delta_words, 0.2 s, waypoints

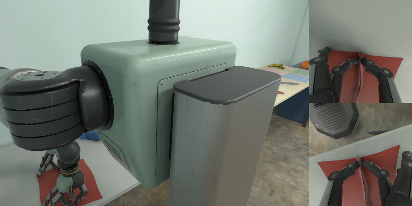R -296 666 561, -6 100 -4, -89 -7 -45, 0, tips 0 -10 144, 23 98 133, 0 8 146, -23 97 134. L -428 666 766, -5 100 -4, 82 6 57, 1, tips 0 10 143, 23 -79 145, 0 -9 146, -23 -88 140. Base. Camera 684, 1 41 91, 100 -2 0

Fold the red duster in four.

R down 2 tipaway 0 close 1t500521489i500494505m500465477r500494504 L left 1 down 3 near 1 tipaway 0 close 1t500479488i500500500m500535477r500499499 B500500500
